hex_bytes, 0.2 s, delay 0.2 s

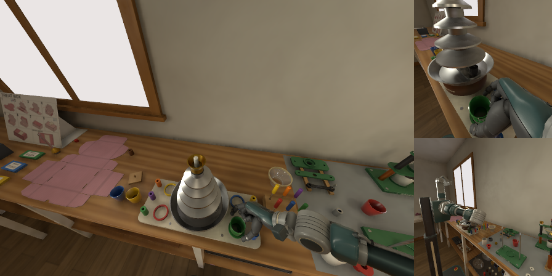R 109 551 166, -55 82 -19, -32 0 95, 46, tips 15 5 125, 15 88 125, 6 44 67, -10 40 59, -22 41 52. Base. Camera 607, 0 66 75, 100 0 0

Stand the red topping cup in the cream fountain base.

8077FB7E980080080080D8008008008008008008008008008037FD80E7FB80280F800800800
